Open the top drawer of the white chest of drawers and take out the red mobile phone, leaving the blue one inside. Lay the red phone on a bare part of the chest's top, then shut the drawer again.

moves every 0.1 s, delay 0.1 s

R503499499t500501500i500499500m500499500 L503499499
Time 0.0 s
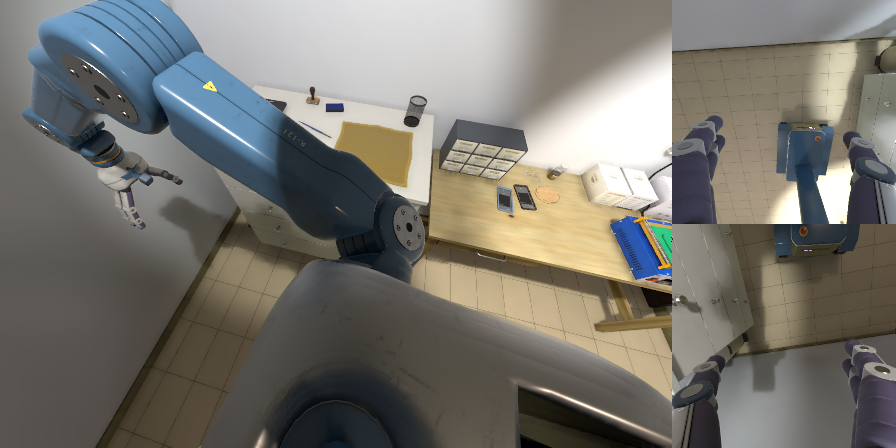C560 R389622337500600500464500407126t500425646i512574647m488574647e461527309 L348600232500600500536500593126t500575645i512426647m488426647e426520202

R504500504501503501500t500512500i500488500m500488500
R509505511503509501500
R517511520505517501500t500510499i500490499m500490499
R523515529507524501500t500507499i500490499m500490499
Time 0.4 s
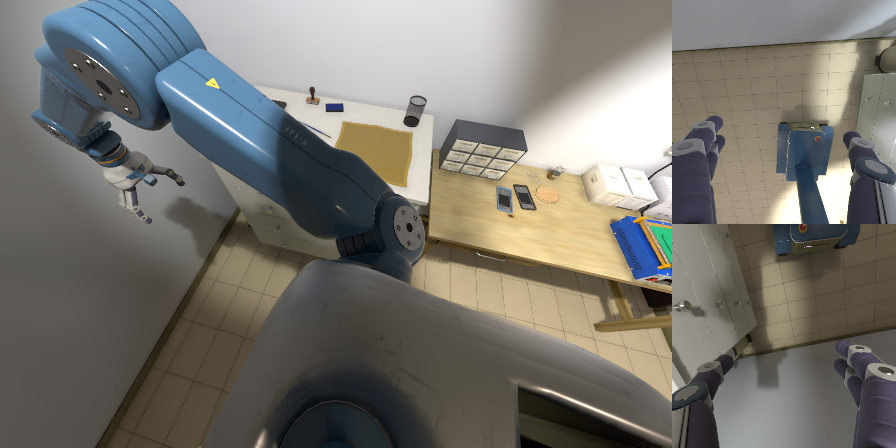C560 R391624341500600503453503412107t500437646i512561647m488561647e463527311 L347600232501600500536500593126t500575645i512426647m488426647e425521202

R528519536508529502500t500506500i500489500m500489500
R532521540509533503500t500506500i500488500m500488500
R535522540509534503500t500506500i500488500m500488500
R536522541510534503500t500507500i500488500m500488500
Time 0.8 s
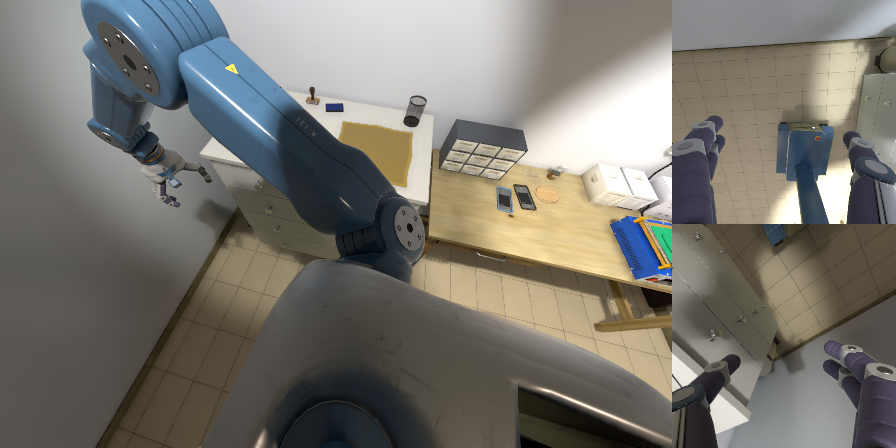C560 R401632355500599513423508436089t500444646i512550647m488550647e466526317 L347600232501600500536500593126t500575645i512426647m488426647e425521202

R536523540510533503500t500508500i500488500m500488500
R536523539510533504500t500509500i500488500m500488500
R537523537510532505500t500509500i500495500m500495500
R536522535510531505500t500509500i500495500m500495500
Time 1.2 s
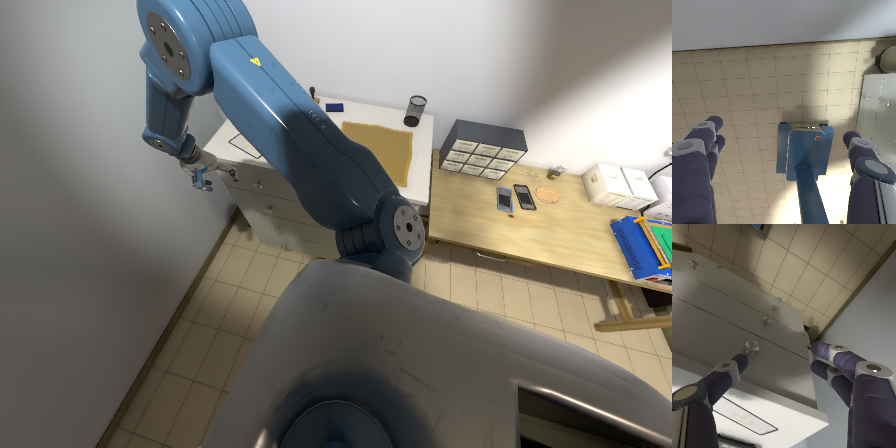C560 R416643373504597526402508484063t500455646i512535647m488535647e473530330 L347600232501600500536500593126t500575645i512426647m488426647e425521202

R535521532510529504500t500509500
R533522530510527504500t500502500
R527521525508521503500t500511498i500489498m500489498
R519520518505514502500t500505500i500499500m500499500
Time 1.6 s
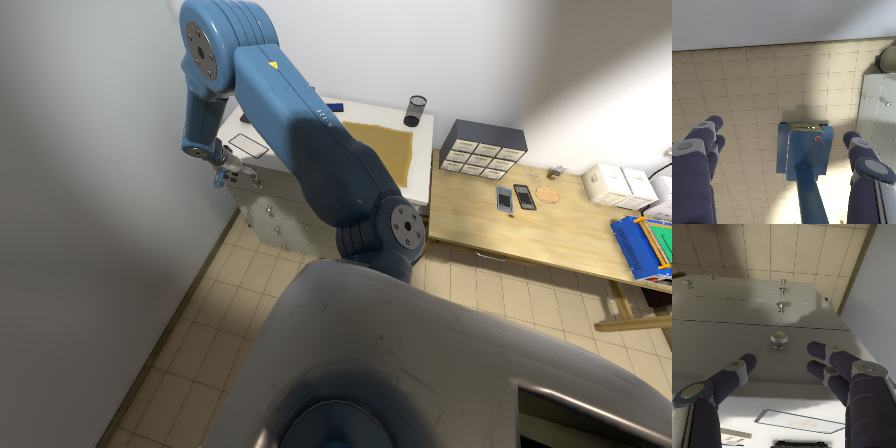C560 R427651384508594534402502518054t500461646i512532647m488532647e475535337 L347600232500600500536500593126t500575645i512426647m488426647e425521202

R511513510503507501500t500501500i500501500m500501500
R507506504t500500501
hold
hold
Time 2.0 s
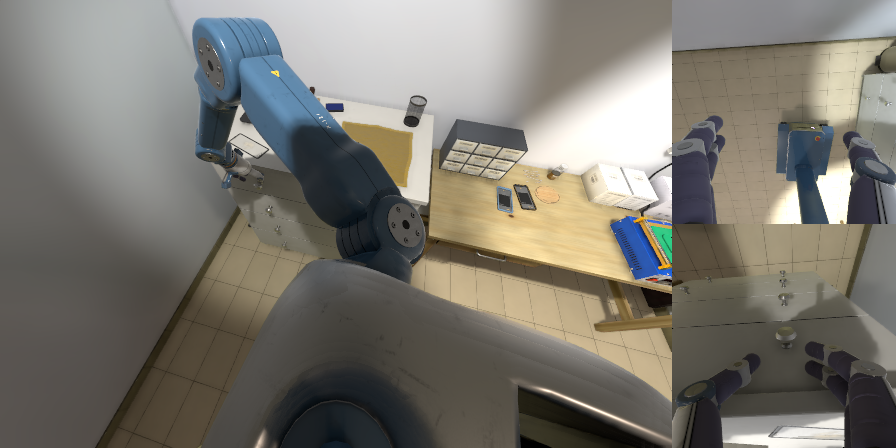C560 R430656388510593535404500527048t500466646i512531646m488531646e475540340 L347600232500600500536500593126t500575645i512426647m488426647e425520202

Ri500501500m500501500
hold
R504498500
R504497499
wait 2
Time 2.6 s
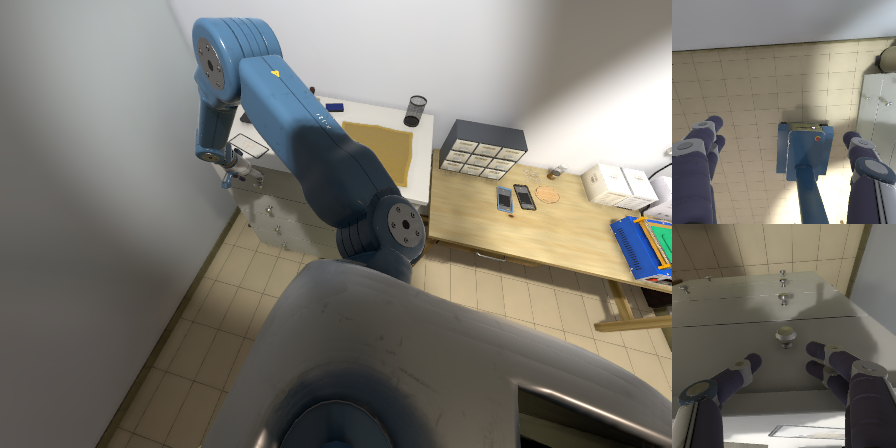C560 R430656388510593536404500527048t500467646i512532646m488532646e475539339 L347600232500600500536500593126t500575645i512426647m488426647e425521202

hold
R505506502501500500500t500502499
R505514504t500505499i500497500m500497500
R506521506t500501500i500500501m500500501
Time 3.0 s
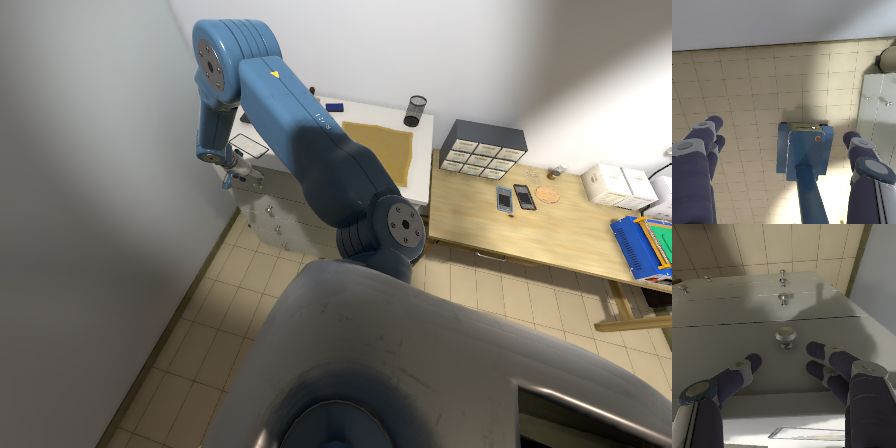C560 R430659389510593536404500527046t500468645i512531646m488531646e474542340 L347600232500600500536500593126t500575645i512426647m488426647e425521202

R505524507t500504500i500497500m500497500
R506522506501499500500t500499500i500499500m500499500
R505517504t500499500
R505512503
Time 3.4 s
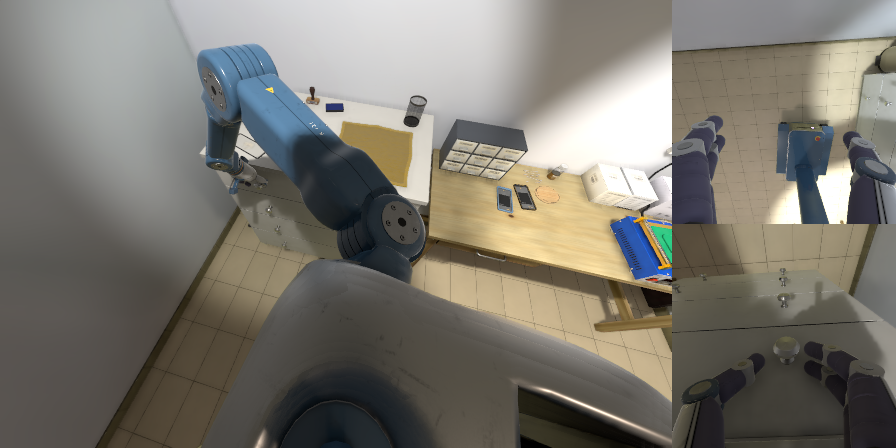C560 R431667391510593536403500526043t500470645i512530647m488530647e472548341 L347600232500600500536500593126t500575645i512426647m488426647e425520202

R505510502
R505506501
R504501500
hold
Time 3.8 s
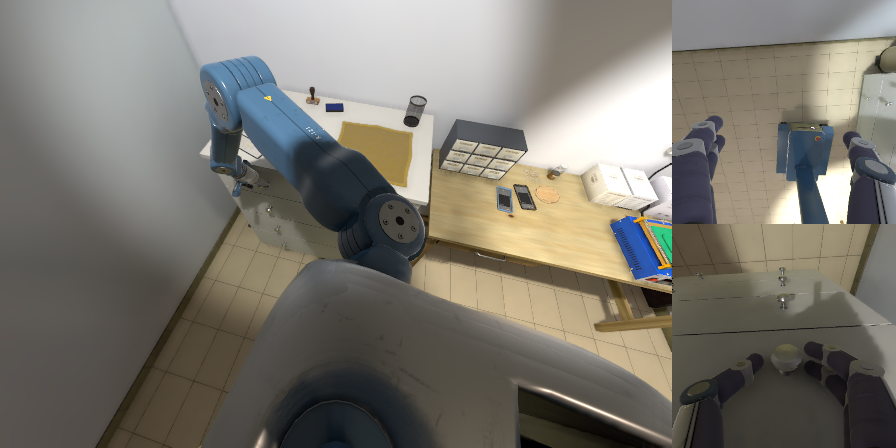C560 R431671392510593536403500526044t500469645i512530647m488530647e471552341 L347600232500600500536500593126t500575645i512426647m488426647e425520202

Rt500505500i500494500m500494500
Rt500511500i500488500m500488500
Rt500511500i500488500m500488500
Rt500511500i500501500m500489500
Rt500504498i500494498m500498499
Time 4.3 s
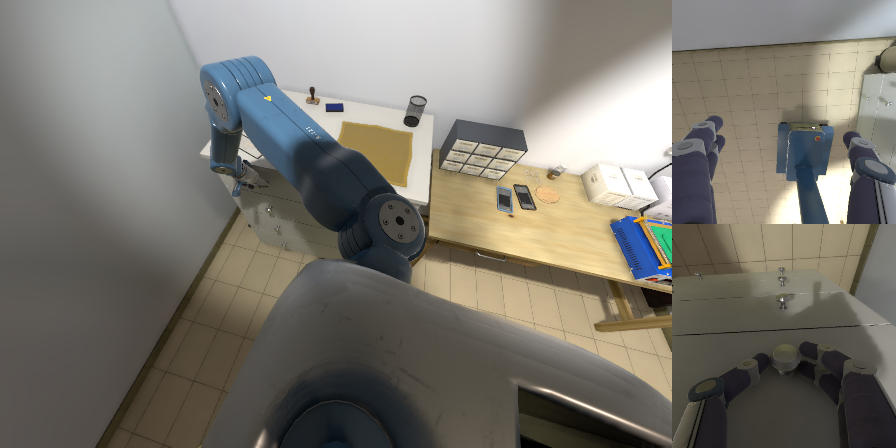C560 R431671392509593537403500526027t500478646i512524648m488519647e471552341 L347600232501600500536500593126t500575645i512426647m488426647e425521202

Rt500514494i500485495m500493496
Rt500519490i500478492m500488494
Rt500514494i500482494m500492497
Rt500516493i500480493m500495498
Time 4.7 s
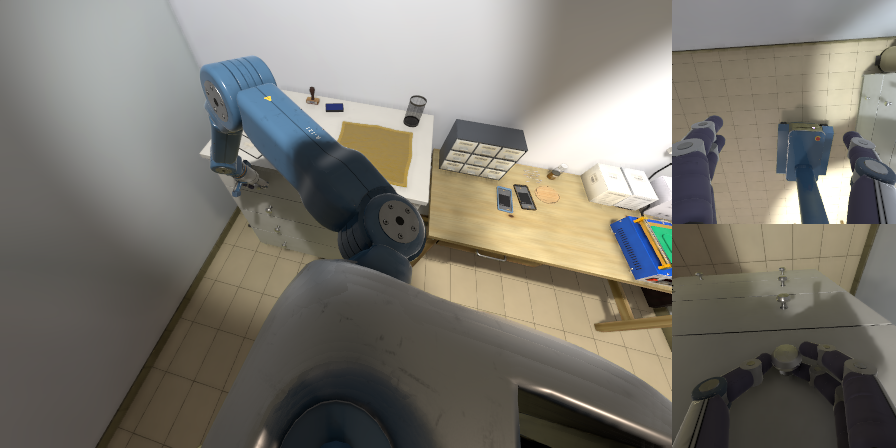C560 R431671392510593536403500526022t500480644i512525647m488514644e471552341 L347600232500600500536500593126t500575645i512426647m488426647e425521202

Rt500519491i500478492m500494498
Rt500522490i500476491m500492497
hold
Rt500524489i500473490m500490497
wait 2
R502497492
R500497484500500500500
R497498473499500500500
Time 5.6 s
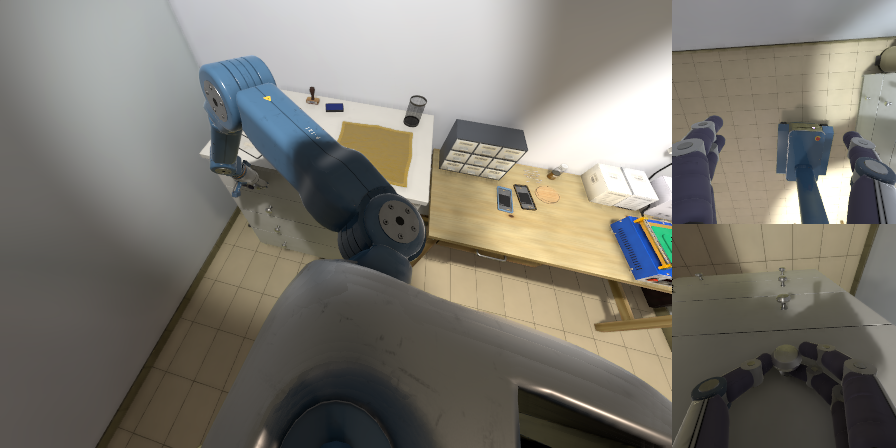C560 R430671391510593536403500526020t500481644i512524647m488512644e471552340 L347600232500600500536500593126t500575645i512426647m488426647e425520202

R495498465498500500500
R492498456497500501500
R491498452496500501500
R490498450495500501500m500492497
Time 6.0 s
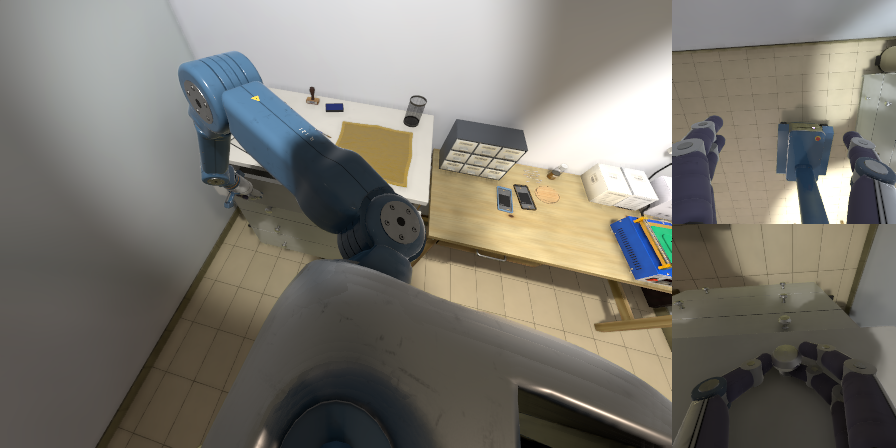C560 R426671375509594533404500526020t500481644i512524647m488512644e465548333 L347600232500600500536500593126t500575645i512426647m488426647e425521202

R489498447495499501500
R488498447495499502500
R488499447495500502500
R488499446494500502500
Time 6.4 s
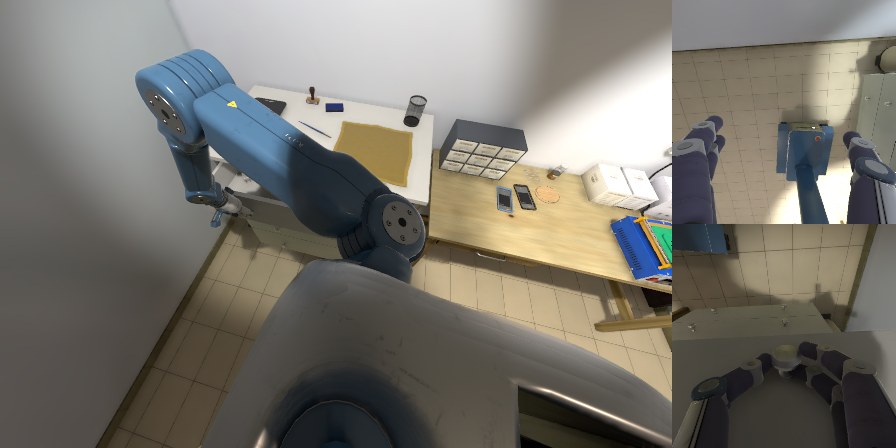C560 R421671354507596526403500526020t500480644i512524647m488511644e458544321 L347600232500600500536500593126t500575645i512426647m488426647e425521202

R487499447494500502500i500473489m500494498
R487499447494500502500
R487499447494500502500
R487499448494500502500
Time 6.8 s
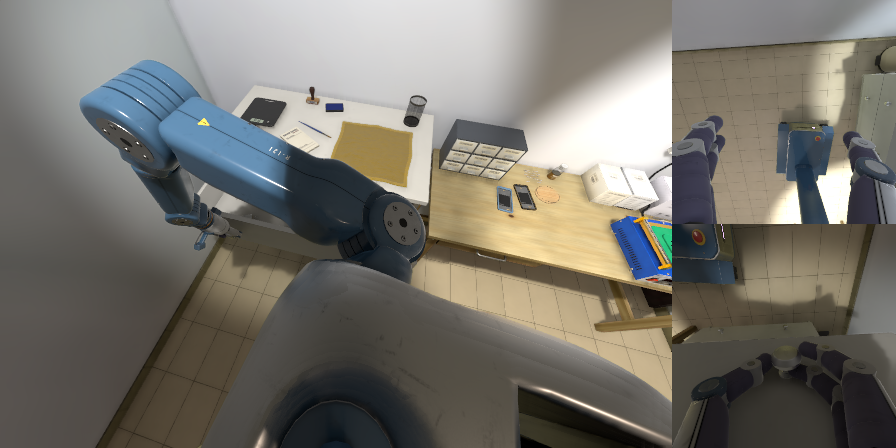C560 R415671333505598520403500526020t500480644i512524647m488512643e453542306 L347600232500600500536500593126t500575645i512426647m488426647e425521202

R487499449494500502500
R489499455494500502500
R491499461495500502500
R493499469495500502500
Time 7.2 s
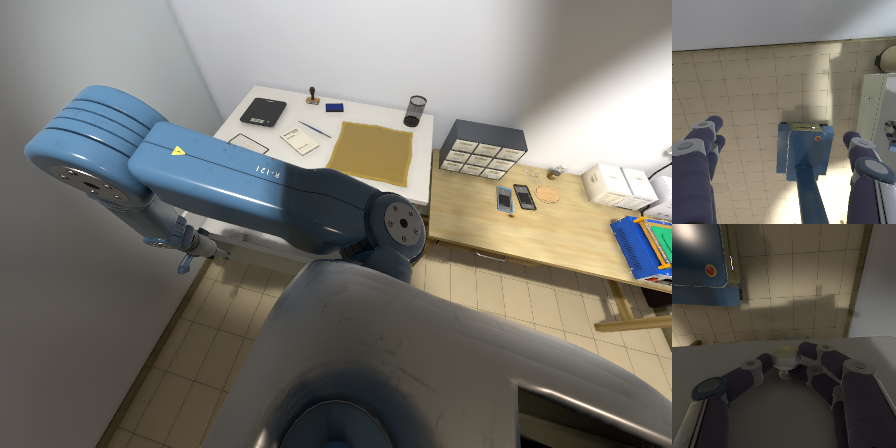C560 R410671315504599514403500526020t500480644i512524647m488512643e450542292 L347600232500600500536500593126t500575645i512426647m488426647e425521202

R495499476i500472489m500495500
R497499486
hold
hold
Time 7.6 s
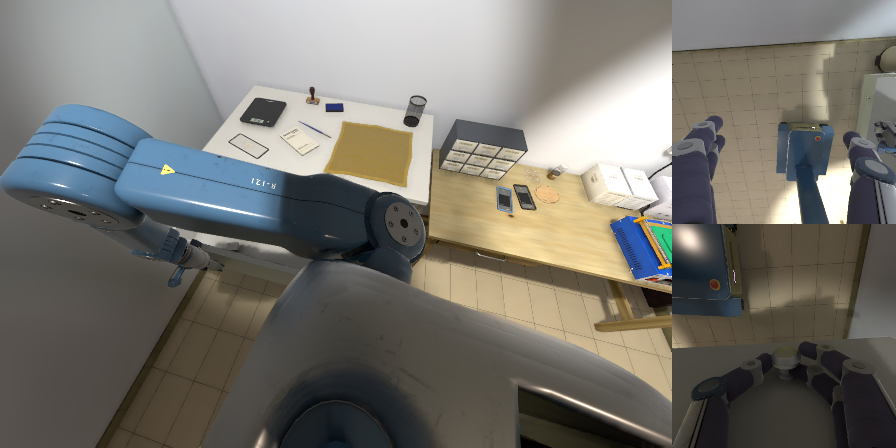C560 R409671309503599512403500526020t500480644i512524647m488512643e450542287 L347600232500600500536500593126t500575645i512426647m488426647e425521202

hold
Rt500513495i500485495m500497500
Rt500501500i500499500m500499500
Rt500498500i500502500m500502500
R501500499t500497500i500504500m500505501
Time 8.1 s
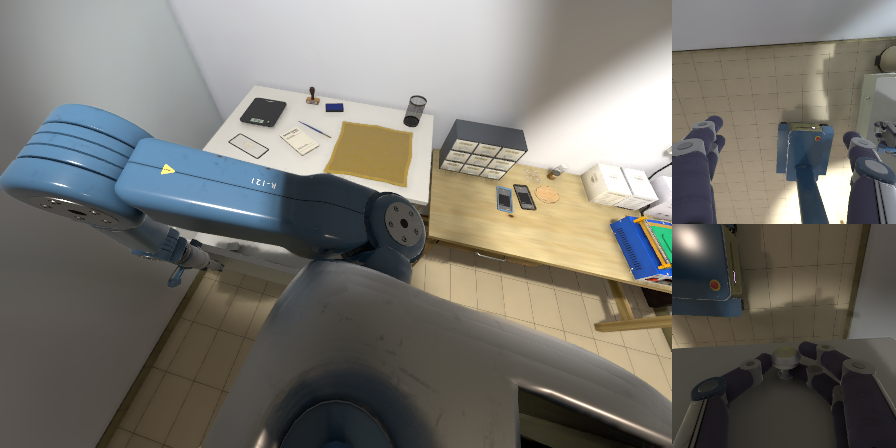C560 R408671309503599512403500526023t500478645i512525648m488512644e450542288 L347600232500600500536500593126t500575645i512426647m488426647e425521202

Rt500497499i500504499m500505500
hold
Ri500501500m500502500
R502499498m500502500
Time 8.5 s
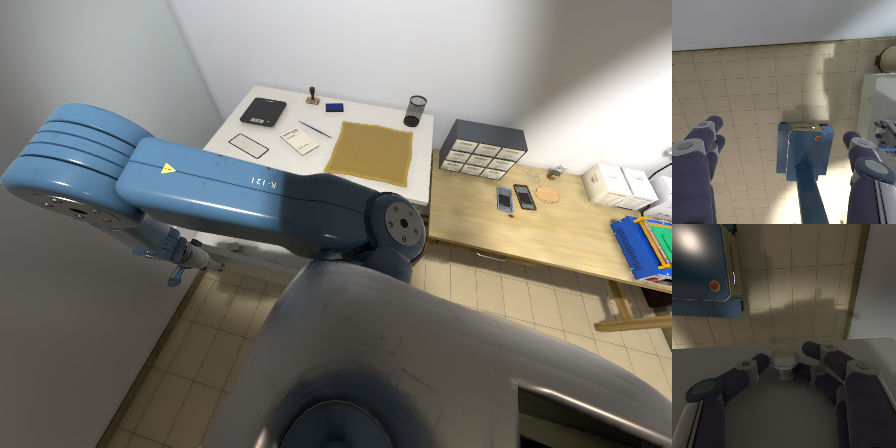C560 R408671309503599511403500526030t500475644i512528647m488516644e450542288 L347600232501600500536500593126t500575645i512426647m488426647e425521202

R501494497499499500500t500487501i500510500m500518502
R499485495498499500500t500475502i500522500m500531503
R497471493497499499500t500474501i500523499m500531502
R495460491495498499500i500516499m500521500
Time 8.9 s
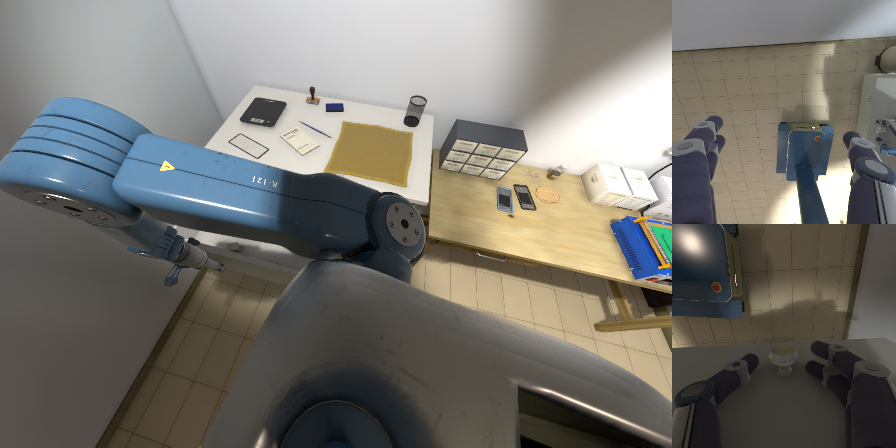C560 R408666308503600509403501525073t500454646i512546647m488542647e451538286 L347600232501600500536500593126t500575645i512426647m488426647e425521202

R497451495494498499500
R505448506495498499500t500497500
R515454522496499500500m500502500
R526472537
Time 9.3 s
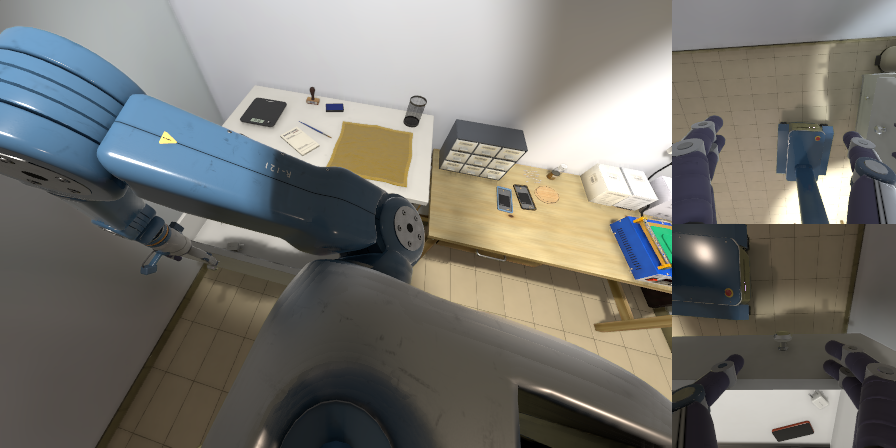C560 R409646311503600503403503523089t500446645i512553647m488552646e459524289 L347600232501600500536500593126t500575645i512426647m488426647e425521202

R533488546499502501500
R537497551499502501500
R537501550499502501500
R537502548499501501500
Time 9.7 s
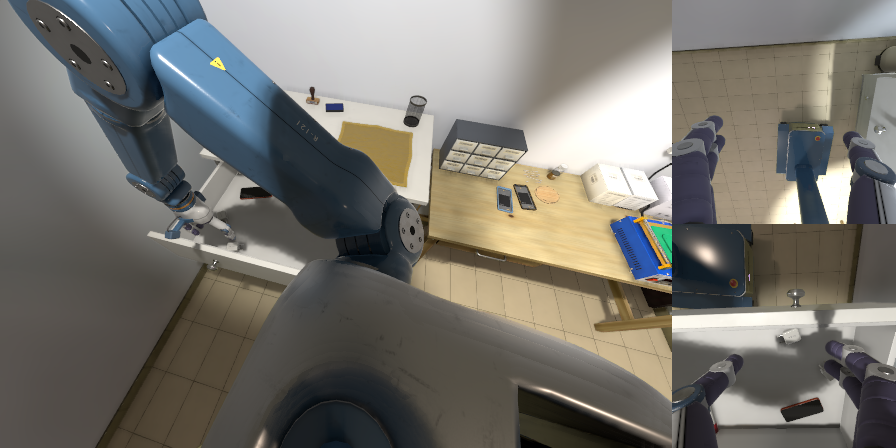C560 R422644330501600499403501525090t500446646i512553647m488553646e471518313 L347600232501600500536500593126t500575645i512426647m488426647e425521202

R532502540500501501500
R527501532501501501500
R518501521501501500500
R510500510
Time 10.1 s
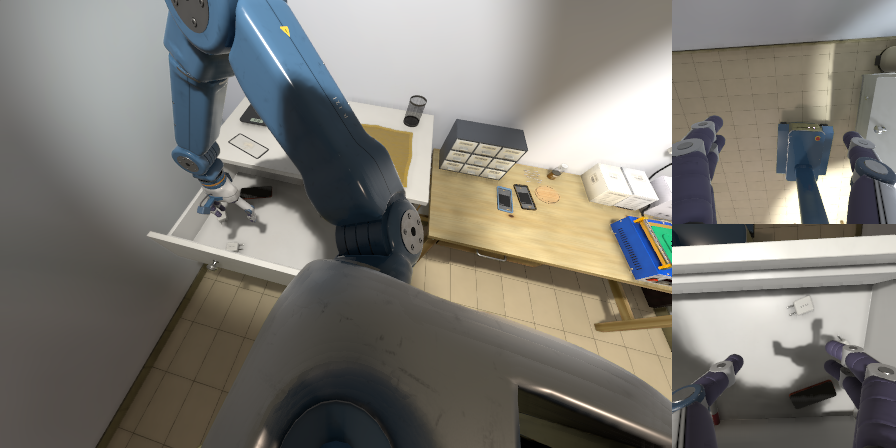C560 R431644342499600497403500525090t500446646i512553647m488553646e481519328 L347600232500600500536500593126t500575645i512426647m488426647e425521202

hold
R503499501
hold
hold
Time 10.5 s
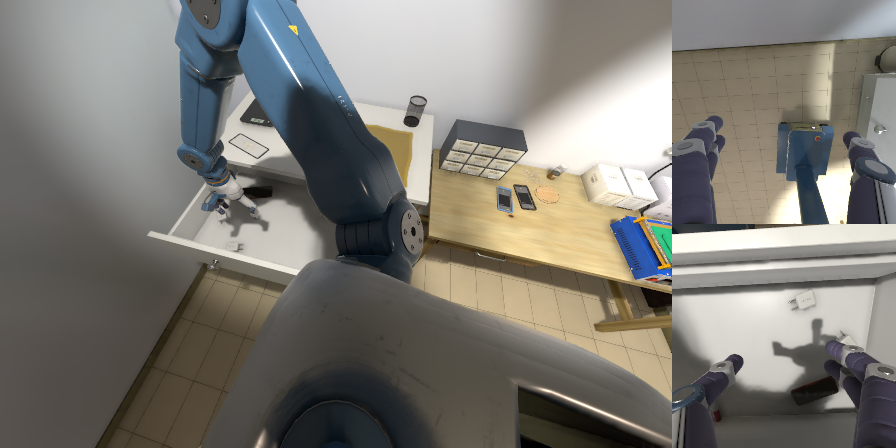C560 R432644344500600498403500525090t500446646i512553647m488553646e484520331 L347600232501600500536500593126t500575645i512426647m488426647e425521202

hold
R505499502
hold
hold
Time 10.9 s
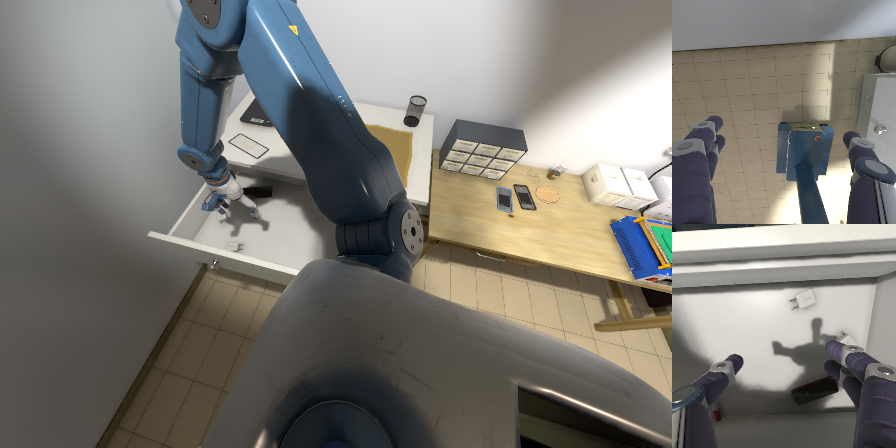C560 R432644344500600498403500525090t500446646i512553647m488553646e484520332 L347600232500600500536500593126t500575645i512426647m488426647e425521202

hold
R502503509504500500500t500513500i500488500m500487500
R501508519509499499500
R499514530514498498500i500488500m500488500
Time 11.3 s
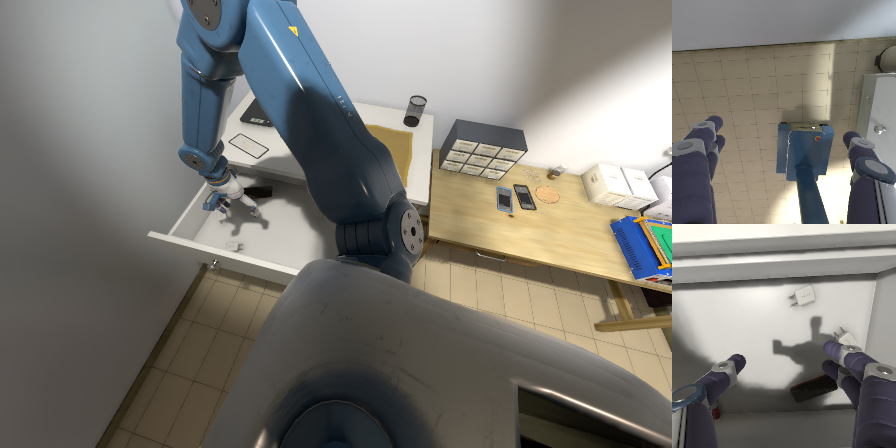C560 R432645346499600501403499525078t500452646i512547647m488547646e484520332 L347600232500600500536500593126t500575645i512426647m488426647e425521202

R498518539517498498500t500505500i500488500m500488500
R497521545520497498500i500489500m500490500
R497523548522497498500t500504500i500495500m500495500
R496524549524496499500t500504500i500495500m500496500
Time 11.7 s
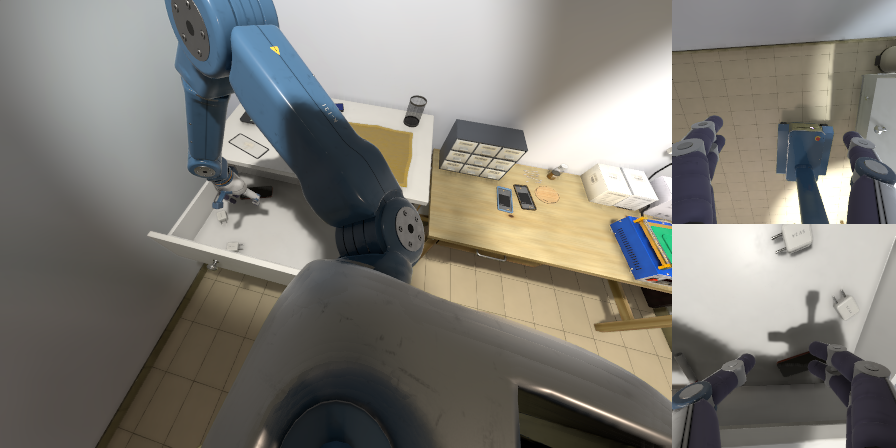C560 R430653363502597525402497521057t500460646i512534647m488533646e477527332 L347600232500600500536500593126t500575645i512426647m488426647e425520202

R495526550525496500500t500505500i500497500
R496528548525495501500t500505500
R498529548524495501500t500505500
R501527547523495502500t500504499i500497499m500497499
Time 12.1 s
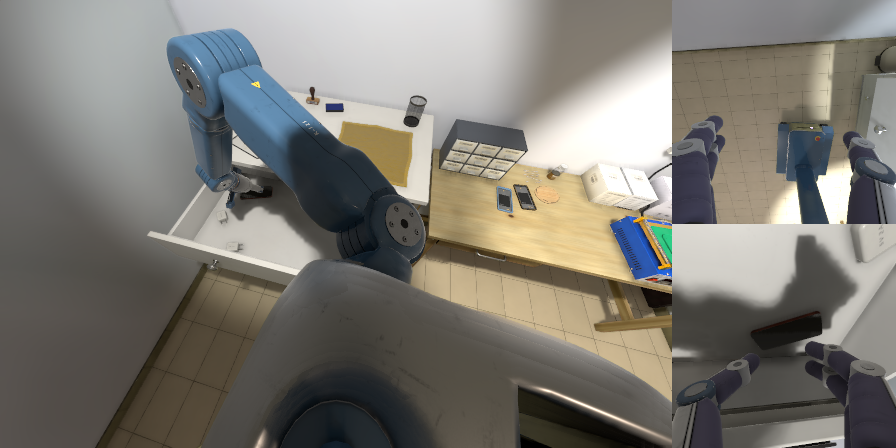C560 R426666386499582558401491512048t500466646i512531647m488531647e467546334 L347600232500600500536500593126t500575645i512426647m488426647e425520202

R503524545520495503500t500501500i500499500m500499500
R505521535514495503500t500501500i500501500
R506518526509497503500i500501500
R505514516505499502500m500501500
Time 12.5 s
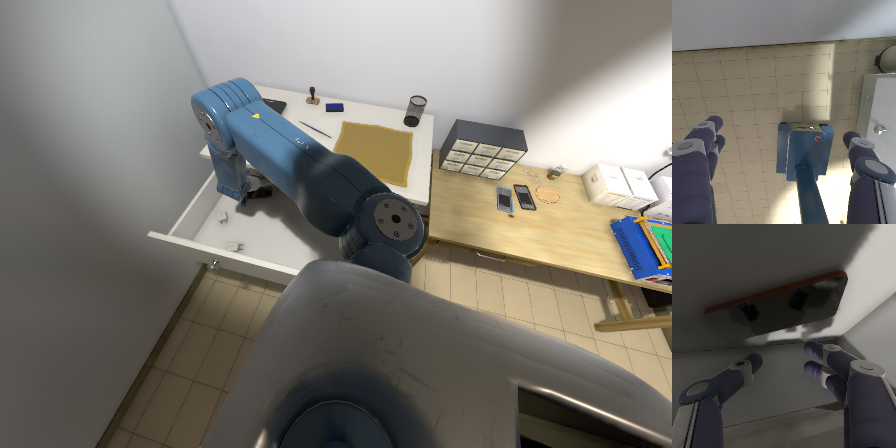C560 R426675402493568573401486503045t500468645i512530646m488530646e465562337 L347600232500600500536500593126t500575645i512426647m488426647e425520202

R505510510
R504505504502500500500
hold
hold
